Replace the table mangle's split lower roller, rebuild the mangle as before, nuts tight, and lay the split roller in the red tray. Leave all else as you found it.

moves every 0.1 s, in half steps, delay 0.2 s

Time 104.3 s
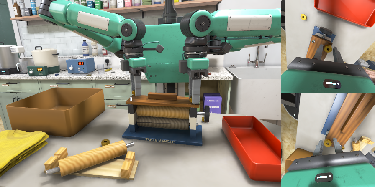C517 R493551416499600500514500401036e416468459 L538549390499600500475500403035e629499411

R501498502500454500500 L501498502500622500500
R499498503499406498500 L501498502500622500500
R501498502499382498496e487532492 L501500502500624500500
R500498500499378498500 L499498503500622500500
R500498500499380498500 L501498502501620502500
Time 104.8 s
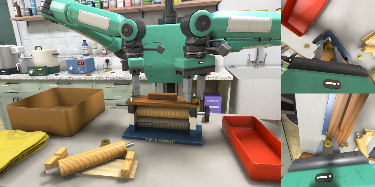C517 R493551416500600500525500403025e414470459 L538549390500600500405500469035e629501410

R499498498499378498500e490528491 L501498502501622502500e498508501
R501498497499380498500 L503500501500620500500
R501498497499380498500 L501500502498612501486
R503498497499378498500e492526494 L501500502500572500500
R503498497499378496500 L503498501500518500500
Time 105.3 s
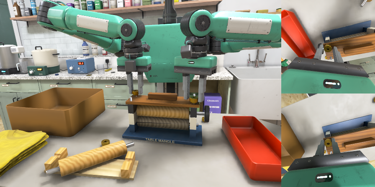C517 R492551416500600500598501479025e412477457 L538549390500600500429500571035e629503410

R503498497499378496500 L501498504500456500500
R504498499499378496500e495526493 L501498504500406500500e498490501
R506498498499378496500 L501498504500382500496
R506498498499376496500 L501498504500376500500
R506498500501380496500e496522495 L501498504500378500500
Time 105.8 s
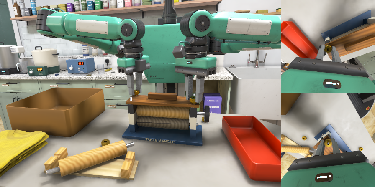C517 R492551416499600500563501578025e410483456 L538549390500600500429500571025e629504410

R506498500501380496500 L501498504500378500500
R507498502501378497500 L501498504500376500500e501486502
R507496502501376497500 L499498504500376500500
R505496502501378497500e500520494 L499498504500380500500
R506496504501378497500 L501498504500378500500
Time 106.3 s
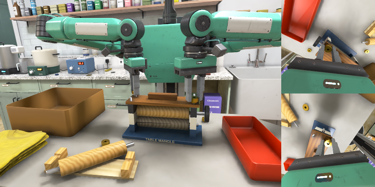C517 R492551416499600500458500591025e409489455 L538549390500600500406500467025e629501410

R506496504501380497500e499514496 L501498502500380500500
R504498505501378497500 L501498502500380500500
R504498505501376497500 L501498504500378500500
R502498506501380497500e499518496 L501498504499380498500e496484501
R501498504501380497500 L501498504499380498500
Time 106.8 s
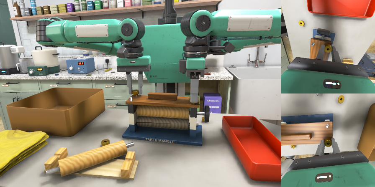C517 R493551415499600499400499502025e408493454 L538549390500600500487500401025e629498411

R499498504501386497500 L501498504500378500500
R499498504502426499500 L501498502502376499500
R499498504500472500500 L501498504501378497500e494482502
L501498504499380498500
L501498502500388500500
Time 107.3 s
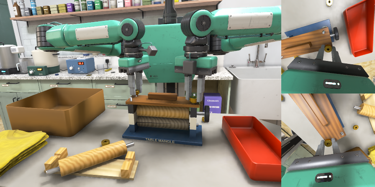C517 R493551416500600500441500419025e408498453 L538549390499600500583500444025e629494412

L501498502500428500500
L501498502499470498500
hold
hold
L501498504500452500500
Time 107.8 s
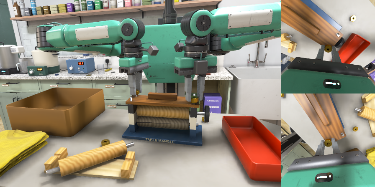C517 R493551416500600499443499418025e408498453 L538549390500600500599500517025e629491412

L501498504500402500500
L501498502499382498500e492480503
L501498502501380497500
L501498502502378499500
L501498502500386500500
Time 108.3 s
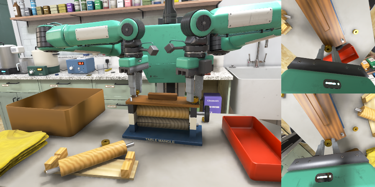C517 R493551416500600499443499418025e408498453 L538549390500600500567500574025e628487413

L501498504499428498500
hold
hold
L501498502500500500500
R499498503501502502511
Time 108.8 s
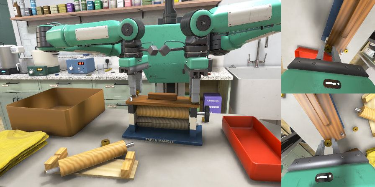C517 R493551416500600499443500418025e408498453 L538549390500600500507500600025e628485414

hold
hold
hold
R501498502500508500500e500496500
R501498502500548500500e499488503
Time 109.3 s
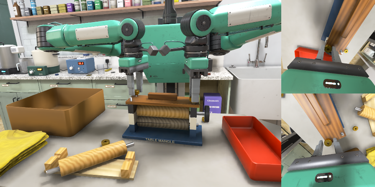C517 R493551416499600500443499418036e408498453 L538549390500600500507500600025e628485414

R501498502500592500500
R501498504500614500500
R501498502500620500500
R501498502501622502500e503484501
R501498502501620502500
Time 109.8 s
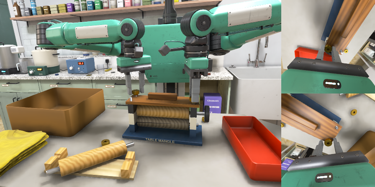C517 R493551416500600500405500470036e408495454 L538549390500600500507500600025e628485413

R501498502499618503500
R501498502498618501500e503482503 L501498504500500500511
R501498504500618500500
R501498504500620500500 L501498502500508500500
R501498502501620502500e504484501 L501498502500548500500e495504498
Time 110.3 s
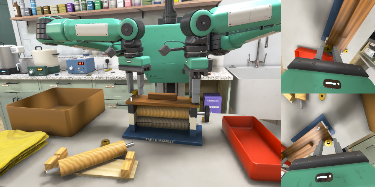C517 R493551416500600500430500571036e408491454 L538549390500600500507500600036e628485414

R501500502501618502500 L499498503500592500500
R503498501498618501500 L501498502500614500500
R501498502498620501500e505482502 L501500502500620500500
R501498502501618502500 L501498502500618500500
R501498504501620502500e507478502 L501498502500620500500
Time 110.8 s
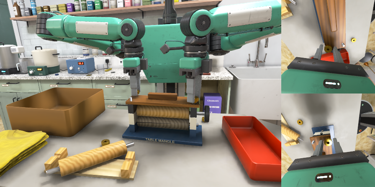C517 R493551416500600500531500595036e409486455 L538549390500600500567500574036e628487413

R501498502500620500500 L501498502500620500500
R501498502498620501500e508476504 L501498504501620502500
R501498502499620503500 L501498504501620502500
R501498504501622502500 L501498502499622503500e501514497
R503500501500620500500 L501500502498620501500
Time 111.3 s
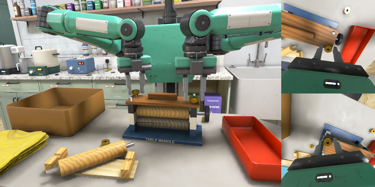C517 R493551416500600500599500517036e410480457 L538549390500600500597500475036e629493412

R501498502501620502500e512474504 L501498502500620500500
R501498502501620502500 L501498502500620500500
R501498502499612503486 L501498502501620502500
R501498502498570501500 L501498502501618502500e497510497
R501498502500520500500 L501500502500620500500
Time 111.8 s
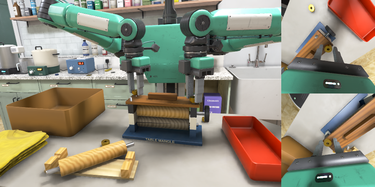C517 R493551416500600500561500420036e413473458 L538549390500600500522500403036e629496411

R503498501500456500500 L501500502500618500500
R503498501499408498500e494522494 L501500502500620500500
R503498501499386498495 L501498502501620502500
R503498501499382498500 L501498502501618502500
R502498499499380498500e493528492 L503498501500618500500e497508499
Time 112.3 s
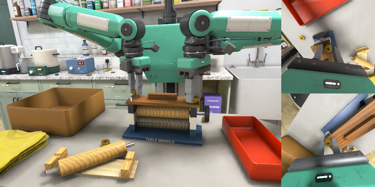C517 R492551416500600500583500444025e412475458 L538549390500600500417500444036e629500410

R502498499499380498500 L503498501500620500500
R502498499499382498500 L501498502501620502500
R502498499499382498500e494526494 L501500502501610502486
R502498499499380498500 L503498501498570501500
R504496501499382498500 L503498501500518500500
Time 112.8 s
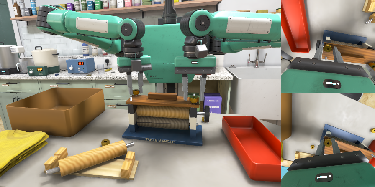C517 R492551416499600500593501537025e411480456 L538549390500600501407500538036e629503410

R504496501499380496500e497526492 L501498502500458500500
R504498501499382496500 L501498502500408500500
R504498501499382498500e496520495 L501498502500386500496e498486501
R504498501499380498500 L501498502499380498500
R504496501501380497500e498520494 L501498502499380498500
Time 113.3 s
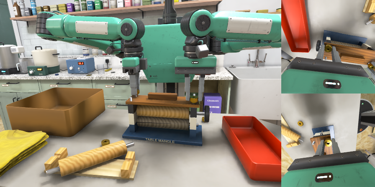C517 R492551416499600500503500600025e409487455 L538549390500600500400500505025e629502410

R503498501501380497500 L501498502500380500500
R503498503499380498500e499518496 L501498502500382500500
R503498503499378498500 L501498502500380500500
R503496503499380498500 L501498502499380498500
R501498504500382500500e500518494 L501498504498382501500e499486503
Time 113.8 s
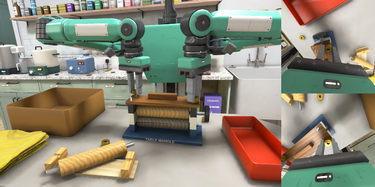C517 R492551416500600500419500558025e408491455 L538549390500600501440500420025e629500411

R501498504500382500500 L501498504498382501500
R501498504502382499500 L501498504500380500500
R501498502502382499500e501516496 L501498502502380499500
R501496502499390498500 L501498502500382500500
R501492502499430498500 L501498504499384498500e494480502
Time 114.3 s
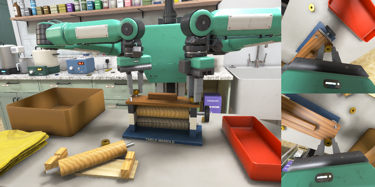C517 R493551416500600500410500456025e408496454 L538549390500600500543500410025e629496411

R501490504 L501498504499384498500
L501498502500382500500
R501496502 L501498504500380500500
L501498504500382500500
L501498502500382500500
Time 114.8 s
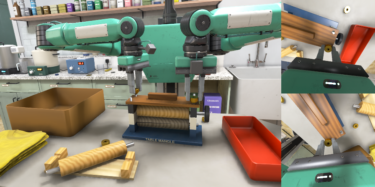C517 R493549416500600500436500423025e408497453 L538549390500600500600500506025e629491412

L501498502502382499500e492480503
L501496502502390499500
L501496502500430500500
L499498503500472500500
hold
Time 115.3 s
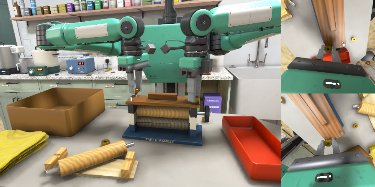C517 R493549416500600500436500423025e408497453 L538549390500600500556500583025e628487413

hold
L501498504500452500500
L501496504500412500500
L501492502500432500500
L501490502
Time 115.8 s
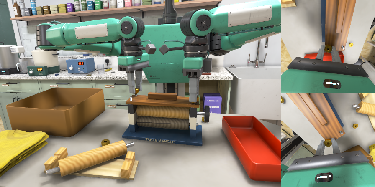C517 R493549416500600500436500423025e408497453 L538549390500600500531500595025e628486413

L501492502500496500500
hold
hold
hold
R501484504 L501482502
R499470504500504500500 L501468502500506500500
